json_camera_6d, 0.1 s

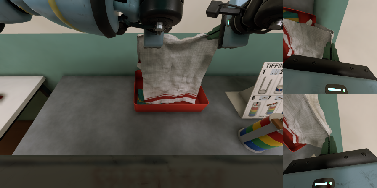R 245 -205 380, 0 -23 97, -1 -97 -23, 3. L 29 -203 372, -1 -25 97, 0 -97 -25, 2. Base. Head 0 52. Camera 561, 0 -62 -79
{"right": {"position": [0.245, -0.205, 0.380], "rotation": [-1.000, 0.006, -0.001, -0.006, -0.972, -0.234], "gripper": 0.003}, "left": {"position": [0.029, -0.203, 0.372], "rotation": [-1.000, 0.000, -0.010, 0.002, -0.968, -0.249], "gripper": 0.002}, "base": [0.000, 0.000, 0.000], "head": [0.001, 0.906]}

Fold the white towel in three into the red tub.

{"right": {"position": [0.245, -0.210, 0.392], "rotation": [-1.000, 0.007, -0.001, -0.006, -0.972, -0.236], "gripper": 0.006}, "left": {"position": [0.029, -0.209, 0.384], "rotation": [-1.000, 0.000, -0.009, 0.002, -0.968, -0.252], "gripper": 0.000}, "base": [0.000, 0.000, 0.000], "head": [0.002, 0.906]}
